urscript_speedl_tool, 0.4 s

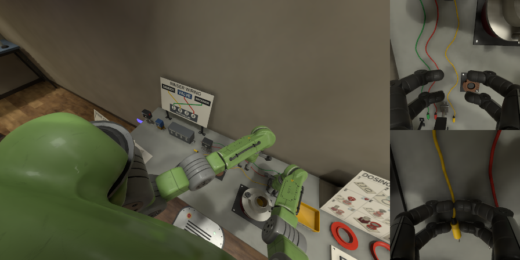R 476 874 201, 0 100 0, 49 0 87, 0, tips 18 -9 131, 18 6 131, -18 13 130, -18 -13 130. L 278 695 299, 1 100 1, -50 1 -87, 31, tips 18 24 130, 18 -24 130, -18 -23 130, -18 23 131. Base. Camera 872, 0 80 60, 100 0 0

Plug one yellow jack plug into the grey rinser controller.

speedl(in_tool([-0.002, 0.000, -0.052, 0.00, 0.00, 0.00]), a=5) # right
rq_move(254) # right
set_thumb([0.000, 0.014, -0.009]) # right
set_index([0.000, -0.022, -0.013]) # right
set_middle([0.000, -0.025, -0.013]) # right
set_ring([0.000, 0.022, -0.012]) # right
speedl(in_tool([0.000, 0.000, 0.000, 0.00, 0.00, 0.00]), a=5) # left
rq_move(192) # left
set_thumb([0.000, 0.000, 0.000]) # left
set_index([0.000, 0.000, 0.000]) # left
set_middle([0.000, 0.000, 0.000]) # left
set_ring([0.000, 0.000, 0.000]) # left
set_base([0.000, 0.000, 0.000])
